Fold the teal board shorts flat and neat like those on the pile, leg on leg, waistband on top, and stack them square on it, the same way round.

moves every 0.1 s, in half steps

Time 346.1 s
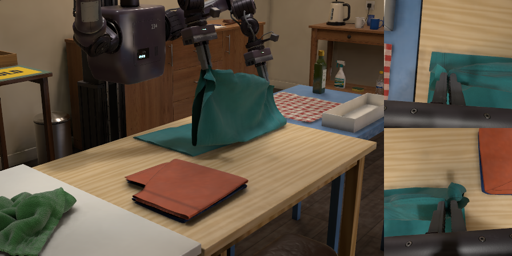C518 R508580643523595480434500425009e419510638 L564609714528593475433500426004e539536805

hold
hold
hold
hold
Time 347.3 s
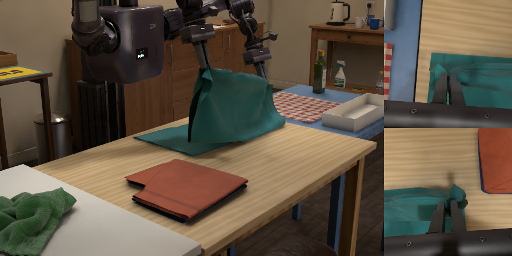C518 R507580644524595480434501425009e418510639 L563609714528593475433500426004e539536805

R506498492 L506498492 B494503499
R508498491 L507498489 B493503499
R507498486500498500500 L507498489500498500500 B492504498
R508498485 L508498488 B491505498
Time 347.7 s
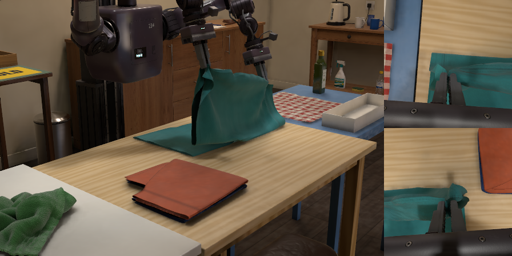C518 R507580644524595480434500425009e418510642 L564609714528593475433500426004e538536805

R511498485 L510498487 B490505498
R513498484 L511498485 B490505498
R513498481 L511498485499498498500 B489505498
R513498481 L511498482 B488506498
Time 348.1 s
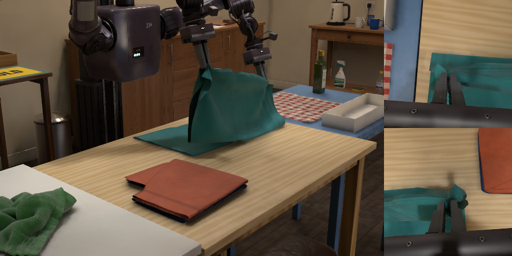C518 R507580644524595480434501425009e417511647 L564609714528593475433500426004e536535805

R513498481499498498500 L511498482 B488506497
R514498480 L511498482 B488507497
R517498477 L514498480500498500500 B487507497
R517498477500498500500e522498507 L516498479 B486507497
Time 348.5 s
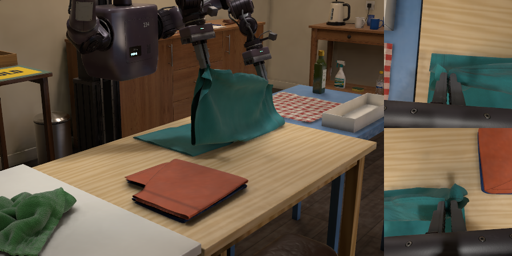C518 R507580644524595480434501425009e416512652 L564609714528593475433500426004e535535805

R517498477 L514498480 B486507497
R516496476 L513498481 B485507497
R517498477 L514498480500498500500 B485507497
R517498477 L516498479e498496467 B485508497
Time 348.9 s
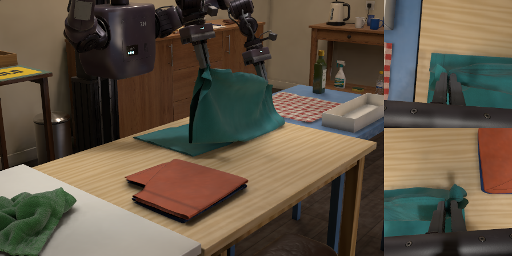C518 R507580644524595480434501425009e415512660 L563609714528593475433500426004e532535804

R519498476500498500500 L515498477e498496467 B485508497
R519498476 L516498479e498500467 B485508497
R519498476 L516498479499498498500 B485507497
R518500474 L516498479 B485507497
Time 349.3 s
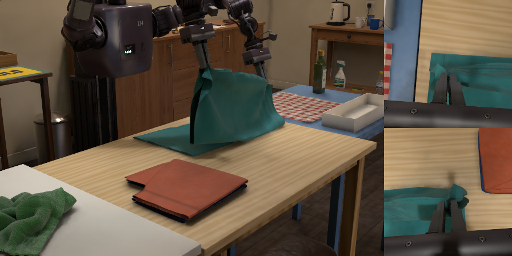C518 R507580644524595480434501425009e415513667 L563609714528593475433500426004e528535804

R516498476499498498500 L516498479500498500500 B485507497
R516496476 L514498480 B486508497
R517498477 L514498480 B486508497
R519498479 L516498481 B486507497
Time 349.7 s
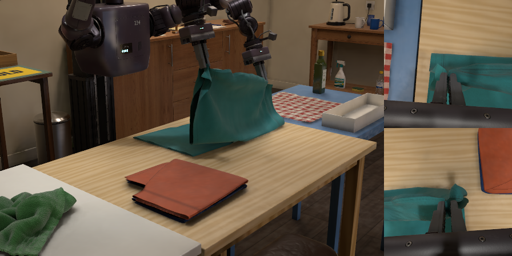C518 R507580644524595480434501425009e416514674 L563609714528593475433500426004e525535803

R517498480498498501500 L514498483499498498500 B486507498
R514498480 L512496480 B487506498
R514498480 L513498481 B488506497
R513498481 L511498482500498500500 B488506497
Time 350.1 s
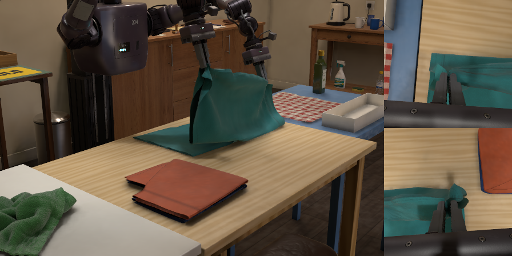C518 R507579644523595479434500425009e418516682 L563609714528592474433500426004e521536803

R513500481 L511498485 B489506498
R511498485500498500500 L510498487 B489505498
R510498487e529510512 L511498488 B490505498
R510498487e527508514 L508498488 B491505498
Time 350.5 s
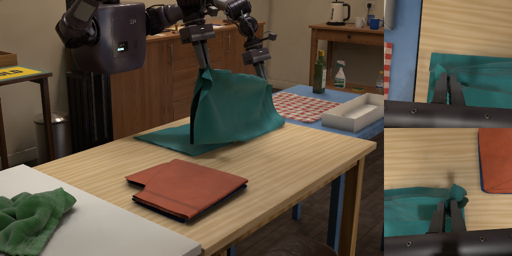C518 R507580644523595480434500425009e419518688 L563609714528593475433500426004e518537802

R508496488499500498500e528512511 L507496489 B492504498
R508500491 L505500490 B493503499
R505500490 L505500493500498500500 B494503499
R503498492 L505498493 B495503499
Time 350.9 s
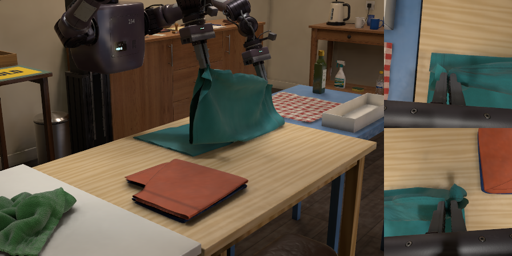C518 R507580644524595479434500425009e421519693 L563609715528592474433500426004e515538801

R503498495 L503498495 B495503499
R500498497 L502498499 B496502499
R500498500 L500498500 B497501499
R498498501500498500500
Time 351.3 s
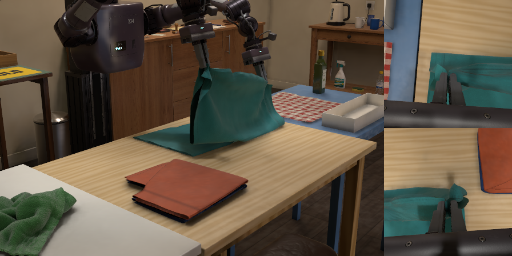C518 R507579644524595479434500425009e422520696 L563609715528593474433500426004e514538801

R497500500
hold
L498498501
hold
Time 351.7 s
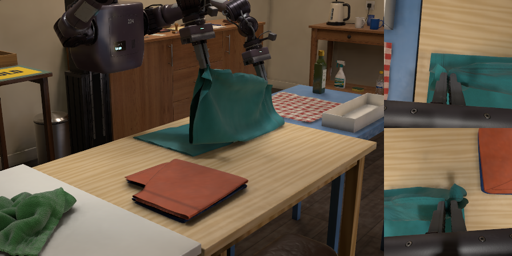C518 R507580644524595480434500425009e422521696 L563609714528593475433500426004e513538801

hold
hold
hold
hold
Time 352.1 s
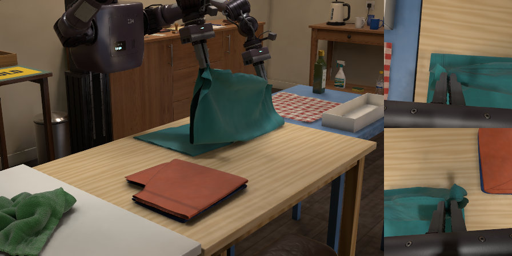C518 R507579644524595480434500425009e422521696 L563609714528593475433500426004e513538801

hold
hold
hold
hold
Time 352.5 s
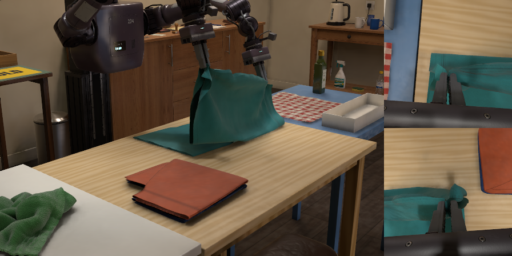C518 R507579644524595480434500425009e422521696 L563609714528593475433500426004e513538801

hold
hold
hold
hold
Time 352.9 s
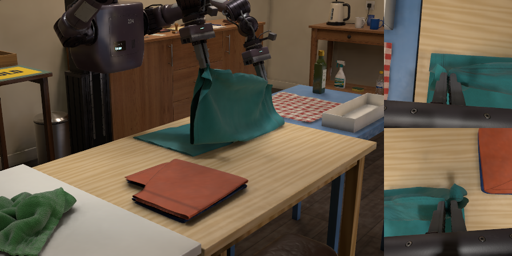C518 R507579644524595480434500425009e422521696 L563609714528593475433500426004e513538801

hold
hold
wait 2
R495500504
R489504509 L494502505499500498500
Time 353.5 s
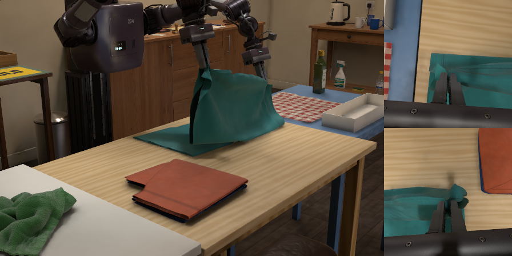C518 R506580644524595480434500425009e422521696 L563609714528592474433500426004e513538801

R483506514497502497500 L491504508497498497500
R479508518495502497500e468504472 L491504511496498495500
R476510521496500495500 L491504511495500494500
R476514521496500495500 L489506509495500494500
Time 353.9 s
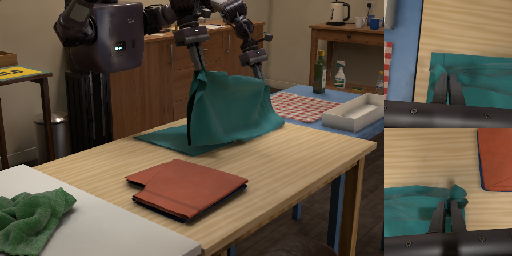C518 R502582648527594477434500425009e413520690 L561610716532591472434500425004e515538805

R474516522495500494500 L488508510494500492500
R474518525495500494500 L488512513494500492500
R472520526495500494500 L488512513491500492500
R471522527494500492500 L488512513491500492500
